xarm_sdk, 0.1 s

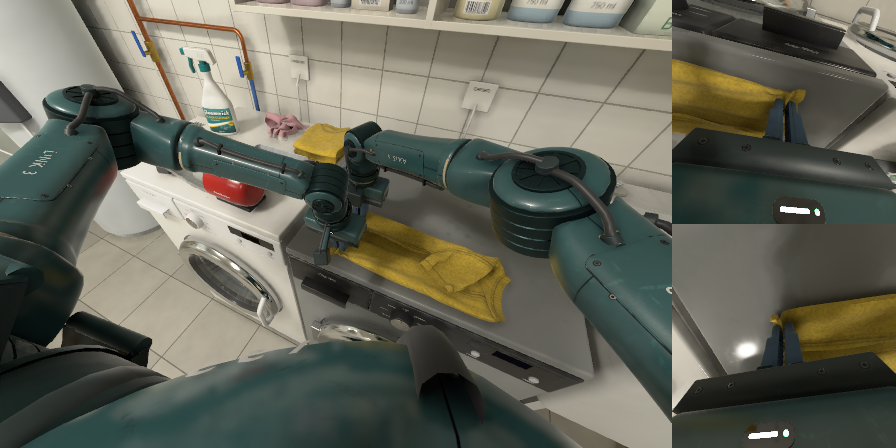R 547 102 17, 8 -1 -100, -14 -99 0, 5. L 442 121 19, 26 -4 -96, 15 99 0, 5. Base. Head 18 47. Camera 104 24 467, 65 21 -73, 31 -95 0
right.set_servo_cartesian([546.5, 102.5, 17.2, 179.8, -4.6, -8.0])
right.set_gripper_position(36)
left.set_servo_cartesian([441.7, 121.2, 18.8, -180.0, 15.3, 171.3])
left.set_gripper_position(41)
base.move(0.0, 0.0, 0.0)
head.move(17.8, 47.3)

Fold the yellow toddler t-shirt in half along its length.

right.set_servo_cartesian([545.2, 96.8, 20.2, 179.7, -4.5, -8.0])
right.set_gripper_position(0)
left.set_servo_cartesian([440.1, 116.4, 21.8, -180.2, 15.0, 171.2])
left.set_gripper_position(0)
base.move(-0.1, 0.3, 0.0)
